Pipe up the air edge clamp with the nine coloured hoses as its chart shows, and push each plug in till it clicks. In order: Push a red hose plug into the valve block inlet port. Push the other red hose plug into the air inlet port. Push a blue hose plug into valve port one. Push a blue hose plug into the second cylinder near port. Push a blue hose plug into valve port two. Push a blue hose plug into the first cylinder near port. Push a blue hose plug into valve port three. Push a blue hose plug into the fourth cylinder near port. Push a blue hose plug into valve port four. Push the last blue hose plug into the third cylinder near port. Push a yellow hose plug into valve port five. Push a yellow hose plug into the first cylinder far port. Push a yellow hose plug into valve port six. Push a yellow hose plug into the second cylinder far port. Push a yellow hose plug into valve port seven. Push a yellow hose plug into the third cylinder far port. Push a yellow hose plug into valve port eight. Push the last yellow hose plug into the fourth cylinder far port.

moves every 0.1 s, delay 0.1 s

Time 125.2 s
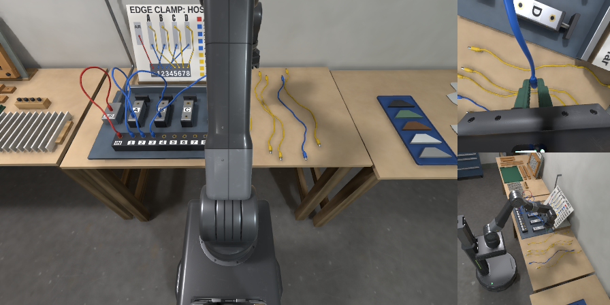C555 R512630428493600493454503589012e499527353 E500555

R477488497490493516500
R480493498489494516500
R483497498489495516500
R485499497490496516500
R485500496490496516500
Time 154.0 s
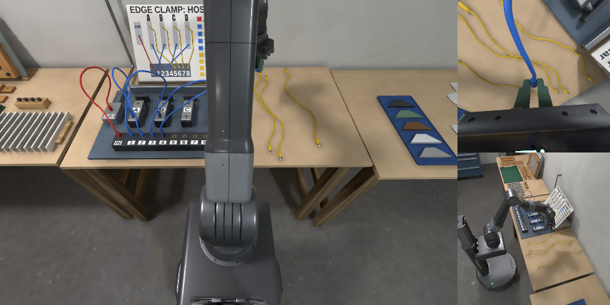C555 R524615430511599508423504564012e500520343 E500555

R466456492489493507500
R457466493490493506500
R449477494490493506500
R445485494489493506500
R443493495488493506500
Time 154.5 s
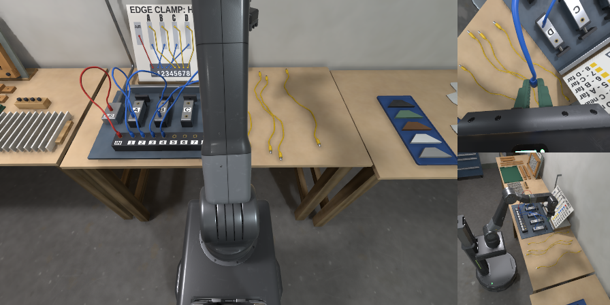C555 R502601428501600492415505553012e494520343 E500555

R443500495487494507500
R444506493486495508500
R447510492484495508500
R453516490483495509500
R459524488483496509500
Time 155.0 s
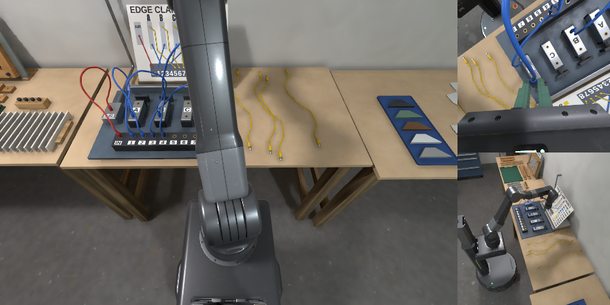C555 R471606424487592463409504541012e484529353 E500555

R466532484483496509500
R472540481484497508500
R479545480485497508500
R484548479487498507500
R488549479489498506500
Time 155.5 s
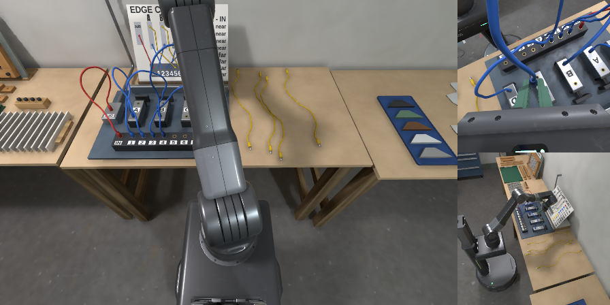C555 R459626415479577440406501535012e478541365 E500555

R490549480491498505500
R493546484494499504500
R497541489497500502500
R500532492
R500524495500500500500
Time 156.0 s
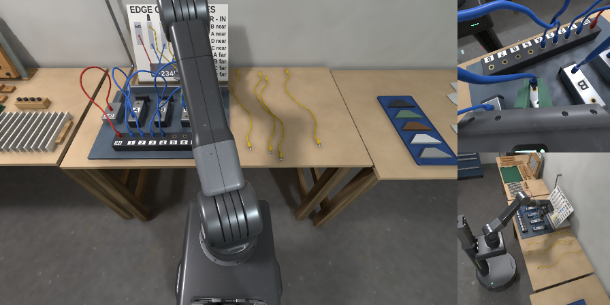C555 R455649407476569432406500533012e475552373 E500555

R500512497
R501504498
R501499499
hold
hold
R501503500
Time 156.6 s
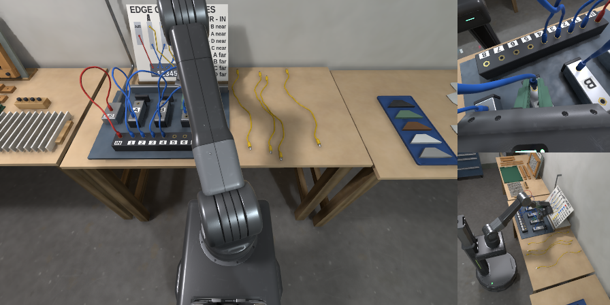C555 R455653407476569432406500533012e475553374 E500555

R501507500
R500509499
R500509499
hold
hold
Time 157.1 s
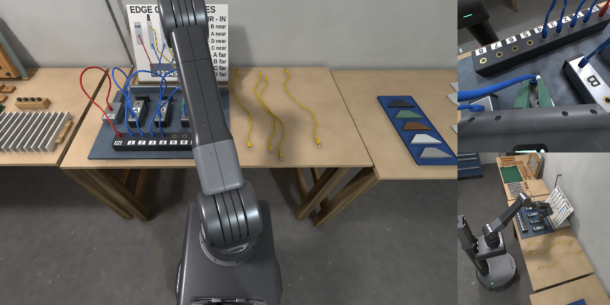C555 R455657407476569432406500533012e474556376 E500555

hold
R501501499
R500504499
R500507500
R500507500
R500508500
R500509500
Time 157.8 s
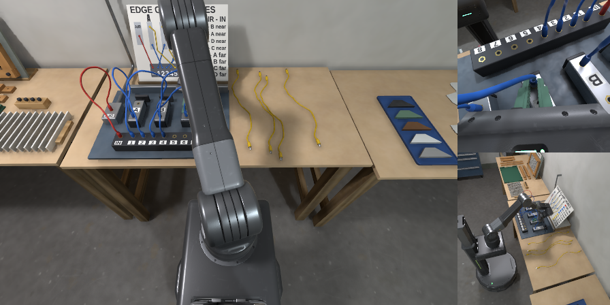C555 R455659408476569431406500533012e474557377 E500555

R500509500
hold
hold
R500503500
R500498500
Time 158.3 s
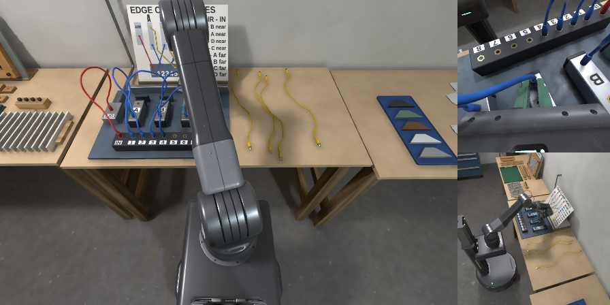C555 R455659408476568431406500533012e474558377 E500555

R500497500
hold
hold
R500498500501500500515
R500499500501500500514
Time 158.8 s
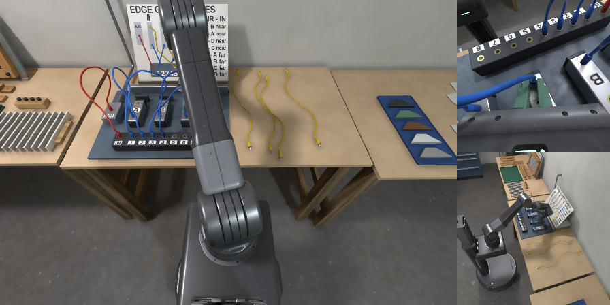C555 R455659407476569432406500533012e474557376 E500555

hold
hold
R501499499
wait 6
R501499499
hold
hold
hold
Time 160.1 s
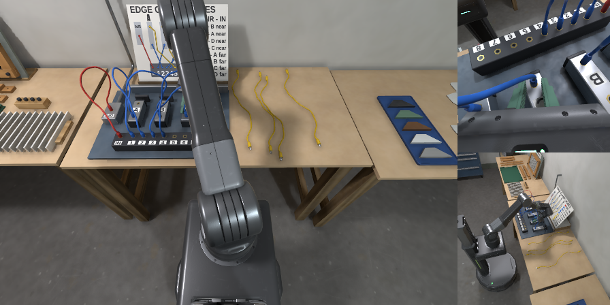C555 R455659407476570432406500533026e474556376 E500555

R504490508
R508479518501501499500
R511468526503503496500
R512463528506506492500
R513463523508509489500
R513467516509511488500
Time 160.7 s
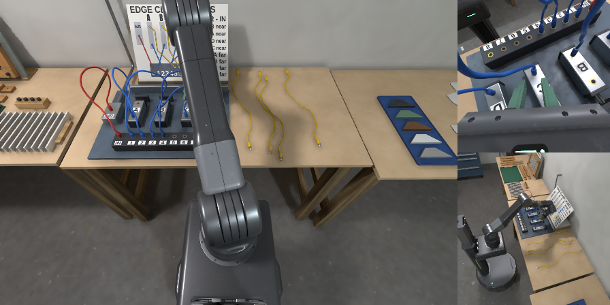C555 R460645419478576438408505539026e478551373 E500555

R513470511508512487500
R514471508507513487500
R514471506507514488500
R514471505506515489500
R514472504506515489500
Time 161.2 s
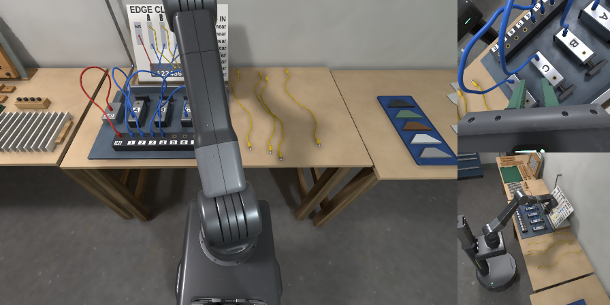C555 R467629424484588455423518562026e481539364 E500555

R515474504505515489500
R516476502504516490500
R517479501504517490500
R519482499503517491500
R519485498503517491500
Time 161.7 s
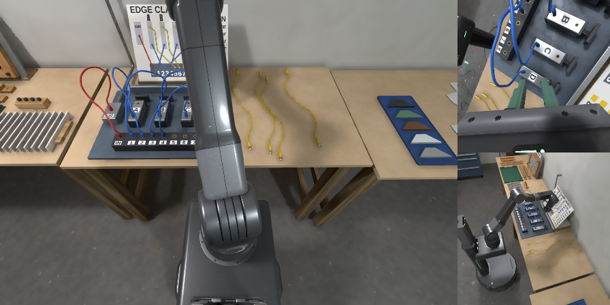C555 R476616426490594467453525585026e485531357 E500555

R520488497502517491500
R521490496501518492500
R522493495500518493500
R522494494500518493500
R523496493500518493500
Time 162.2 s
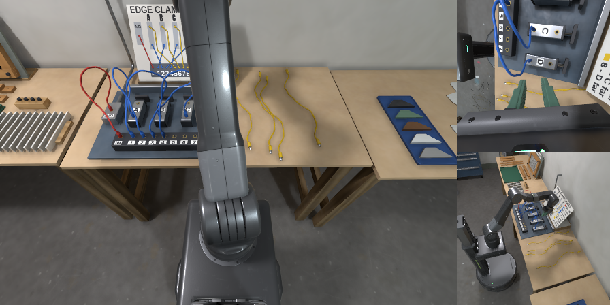C555 R487611425494596472487528595026e489527352 E500555

R523499492499518493500
R524500492498518493500
R524502491497518493500
R524504490497518493500
R524505488496517492500
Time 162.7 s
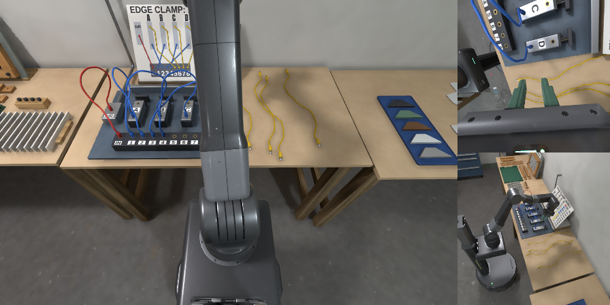C555 R500612421496595470524530592026e494526351 E500555

R523507486496517492500
R523508485496517492500
R523510484495517492500
R522512483494517492500
R521514481494517491500
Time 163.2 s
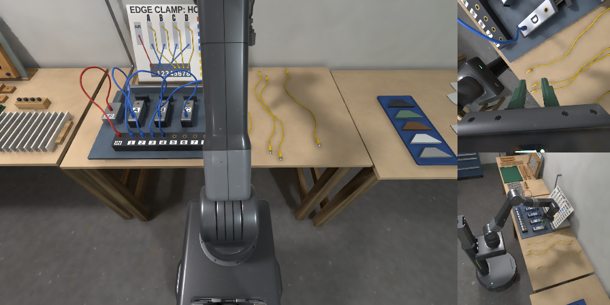C555 R512617413499593462556532577026e498526351 E500555

R521515479494516491500
R521517477494516491500
R521519476493516490500
R521521474493515490500
R520524472493515490500
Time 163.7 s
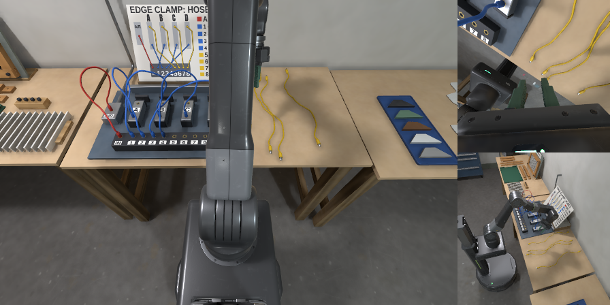C555 R523626402502588452579528555026e503527353 E500555

R519526470493514489500
R519527470492514488500
R519528469492514488500
R519530469492514488500
R518531469492513488500
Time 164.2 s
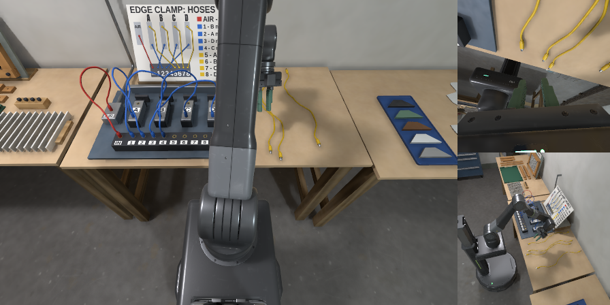C555 R533641387504579439595516528026e508532359 E500555

R518533470492512488500
R514535475494510490500
R511535482496507492500
R505530490498503496500
R501523496499501499500
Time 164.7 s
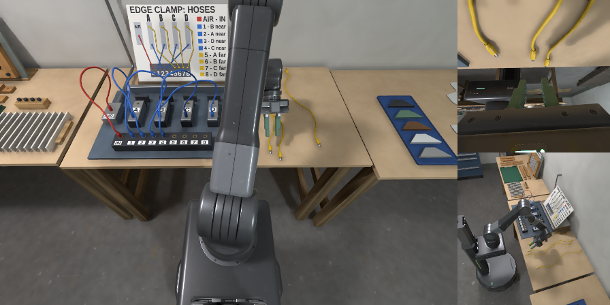C555 R541661374506571430600500509026e513543369 E500555

R500512499
hold
hold
R499499499
hold
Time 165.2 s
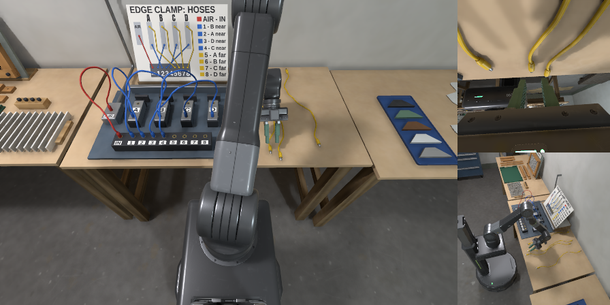C555 R541664374506571429600500508026e514545371 E500555

hold
hold
R499499499
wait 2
R499500500
hold
R499504498500502499500
R499513497500505499500
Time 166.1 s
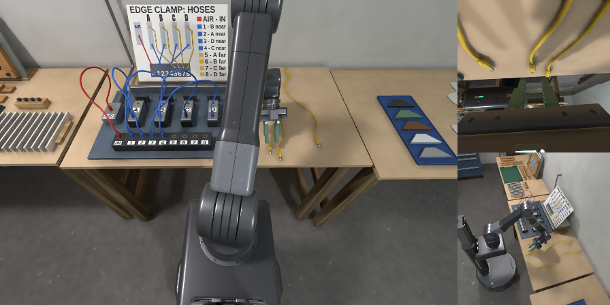C555 R541664374505571429600500507026e514546371 E500555

R499519497500506500500
R500519498501505500500
R500513499
R499506499
R499502499500500500500
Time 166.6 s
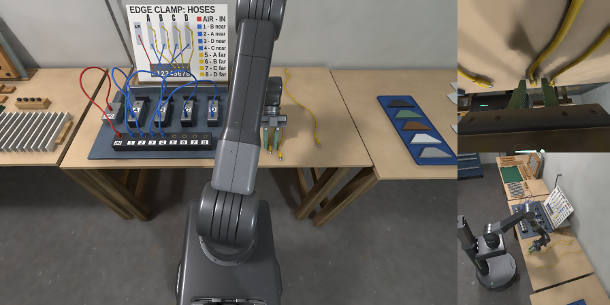C555 R541672373501571430600500501026e516551375 E500555

hold
hold
R500499499500500500474
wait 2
R499500500
hold
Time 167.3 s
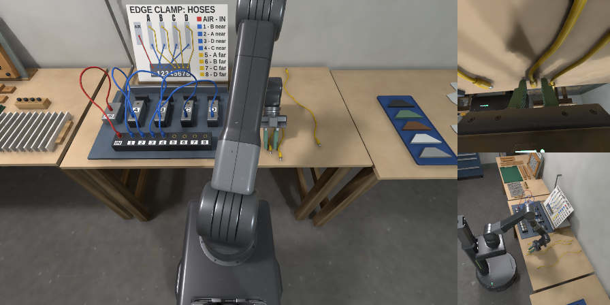C555 R541672373501571429600500501012e516551375 E500555

hold
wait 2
R500486499
R500471499501500500500
R504457499503498502500
R509450501506497504500
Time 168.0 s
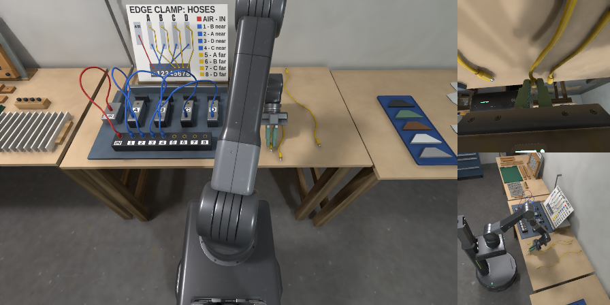C555 R541665373501572430600500501012e515543368 E500555

R514447502508496505500
R516447502509495505500
R517448502509494505500
R518448502510494506500
R518448503510494506500
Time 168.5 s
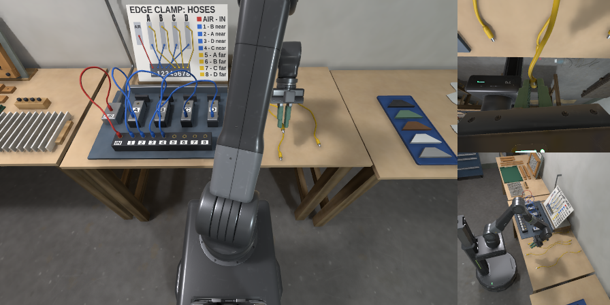C555 R549637375499582442599509511012e516524347 E500555

R518448503511494506500
R517448502511493506500
R515448502512493507500
R509451502513492508500
R503456502514491508500
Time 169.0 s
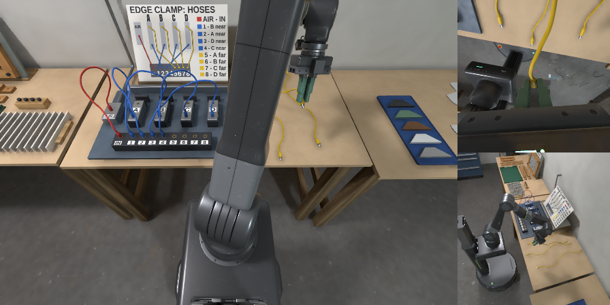C555 R558609377494592461595517526012e516514328 E500555

R494464502515491508500
R485473501515492509500
R476483501515492509500
R469491501516491509500
R462499500516491509500
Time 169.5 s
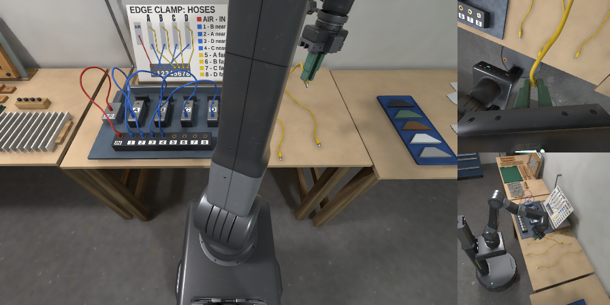C555 R549594378482598488585522549012e510508312 E500555

R457505499515492509500
R451512499515492509500
R448517499515492509500
R446521499514492509500
R447523499513493508500
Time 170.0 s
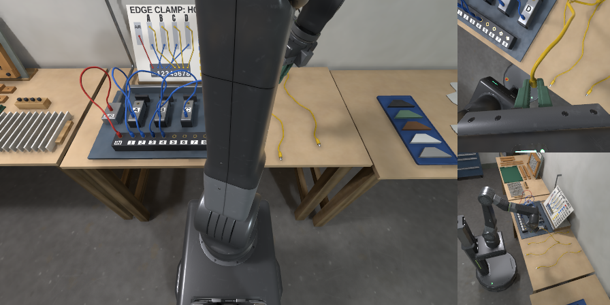C555 R527600378468594509574519565012e503506299 E500555

R448525499512493507500
R448526499511493507500
R449526499511494507500
R449526499512494507500
R449526499511494507500
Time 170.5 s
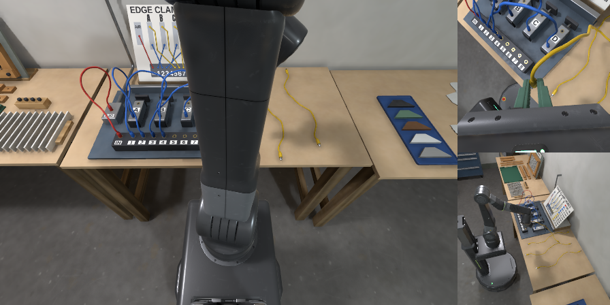C555 R499614378454586523563513577012e500505295 E500555

R448526499511494507500
R449526500511494506500
R449527500510494506500
R449527500509494506500
R450527501508495505500
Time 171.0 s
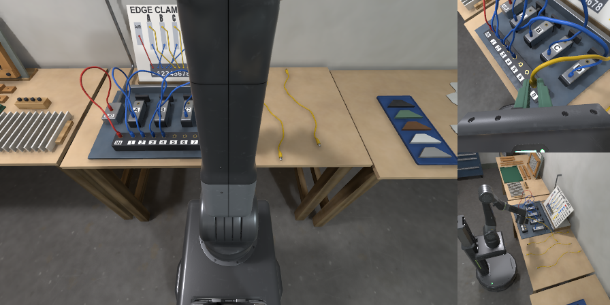C555 R469629378441573534552502586012e498507307 E500555

R451527502506497504500
R454529503503498502500
R465534504
R478537504
R489532504
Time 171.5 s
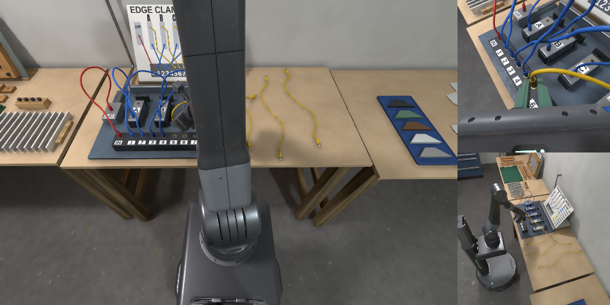C555 R448646379438570536549499587012e491515331 E500555

R495524503
R498513501
hold
hold
hold
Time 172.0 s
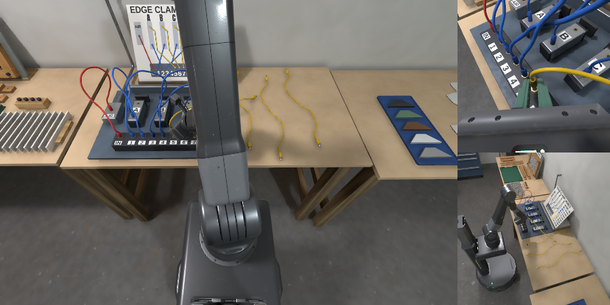C555 R447653380437570535549499587012e489519341 E500555

hold
hold
R501500499
hold
hold
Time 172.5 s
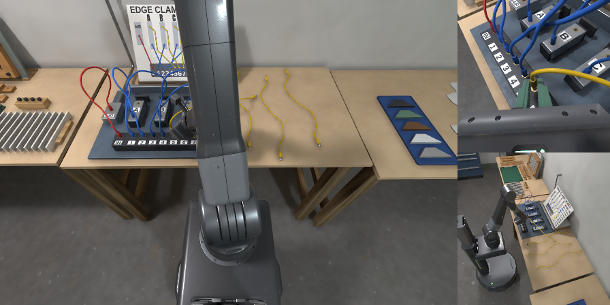C555 R447653380437570535549499587012e489519341 E500555

hold
hold
R501503500
R501507500
R500509499
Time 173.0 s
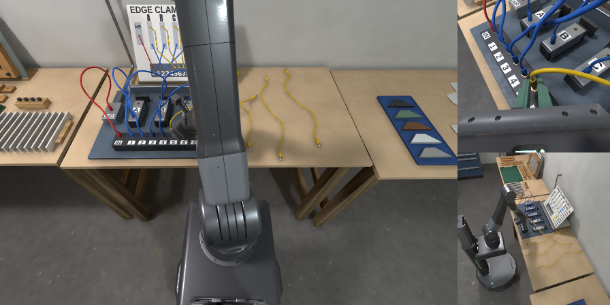C555 R447654380438570535549499587012e489521343 E500555

R500509499
R501506499
hold
hold
hold
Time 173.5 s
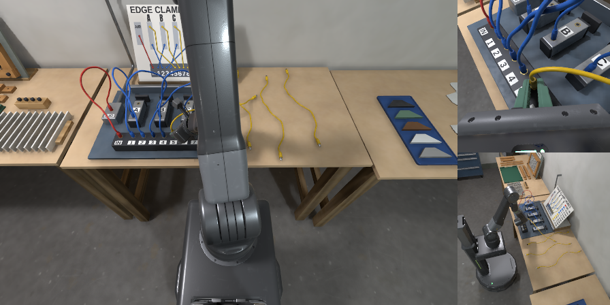C555 R447657380437569535549500587012e489523346 E500555

hold
R501503500
R501506500
R501508500
R501509500
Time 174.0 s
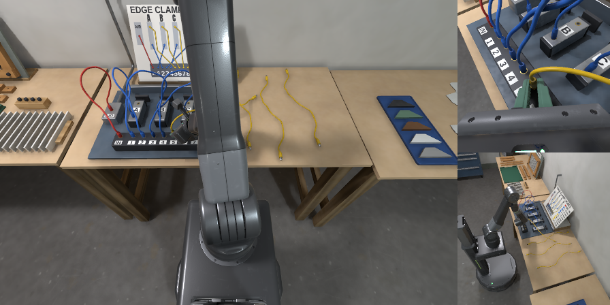C555 R447658380437569536549500587012e489524349 E500555

R500510500
R500508500
hold
hold
R501503500
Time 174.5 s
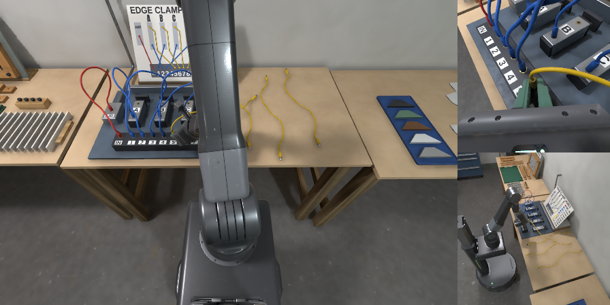C555 R447659381436568536549500587012e490525351 E500555

R501499500
R501498500
hold
hold
R501499500501500500514
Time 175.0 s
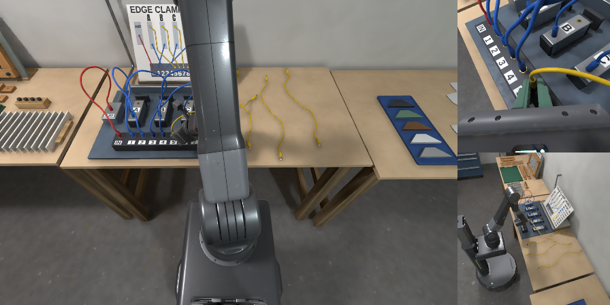C555 R447659380437570535549500587012e489524348 E500555

hold
hold
hold
R500500499
hold
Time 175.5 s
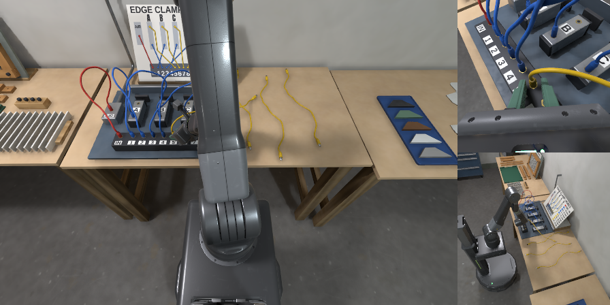C555 R447659380437569535549499587026e489524349 E500555

hold
hold
R509490495
R518479490
R525469485500499498500
R528466485500496494500
